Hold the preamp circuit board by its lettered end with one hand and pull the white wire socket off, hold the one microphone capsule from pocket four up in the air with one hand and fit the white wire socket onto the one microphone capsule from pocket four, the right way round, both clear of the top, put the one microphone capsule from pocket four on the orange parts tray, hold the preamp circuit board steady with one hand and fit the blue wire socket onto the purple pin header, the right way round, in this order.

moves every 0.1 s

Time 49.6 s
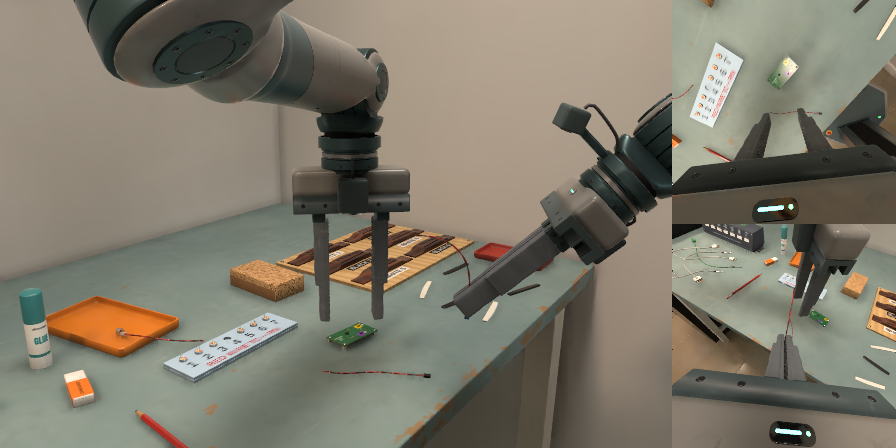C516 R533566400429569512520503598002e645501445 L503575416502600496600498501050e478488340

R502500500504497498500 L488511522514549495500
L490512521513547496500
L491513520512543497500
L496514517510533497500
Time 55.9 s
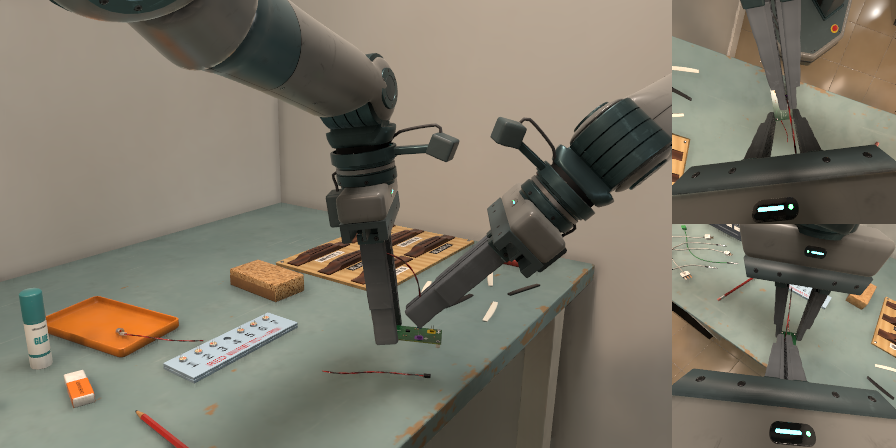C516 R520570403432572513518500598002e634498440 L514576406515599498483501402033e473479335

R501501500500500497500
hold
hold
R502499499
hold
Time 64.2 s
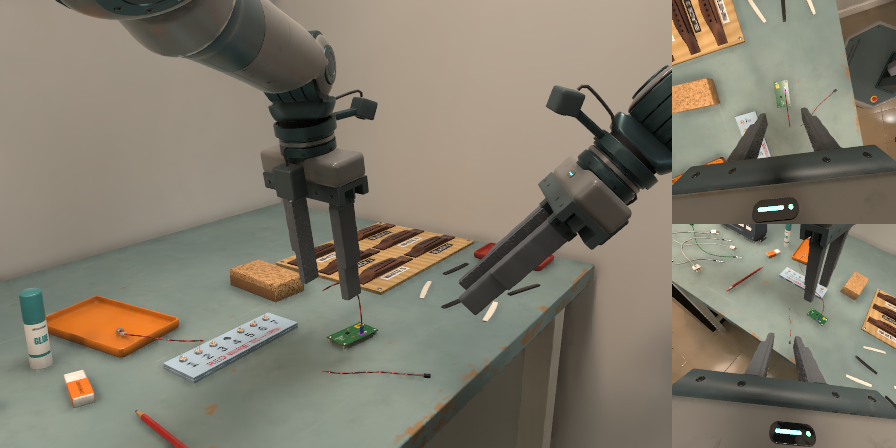C516 R534563400434574512518499598036e641495447 L497570426513598513571500430064e473479337

L501485499
L501470499
L501458499
L502459499
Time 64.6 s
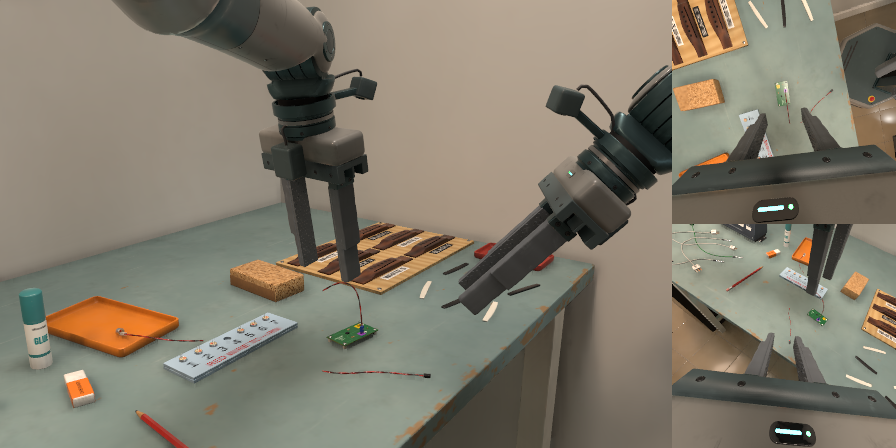C516 R534563400434574512518499598036e641495447 L497562425512598513571500430064e472476336

L501470499
hold
hold
hold
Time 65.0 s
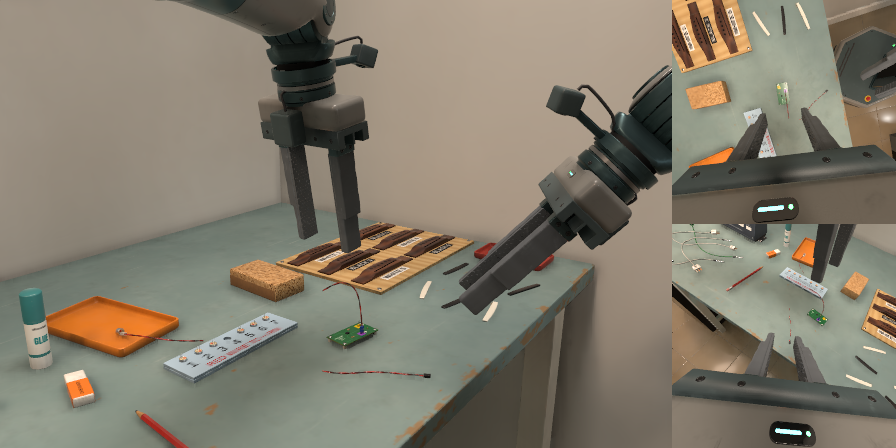C516 R534563400434574512518499598036e641495447 L497555425512598513571500430064e470472335

hold
hold
hold
hold
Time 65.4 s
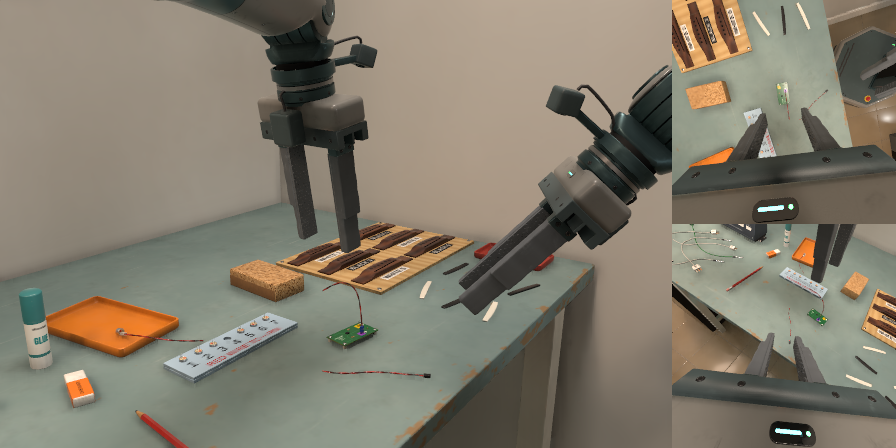C516 R534563400434574512518499598036e641495447 L497555425513598513571500430064e470472335

hold
hold
hold
hold
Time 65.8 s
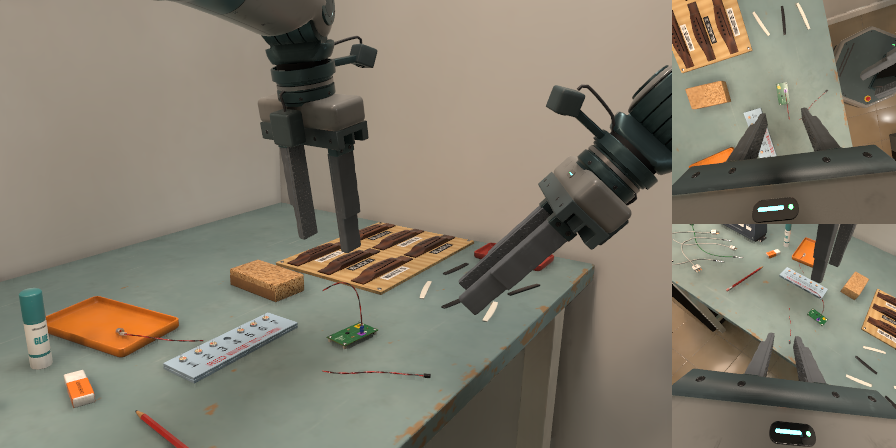C516 R534563400434574512518499598036e641495447 L497555425513598513571500430064e470472335

done
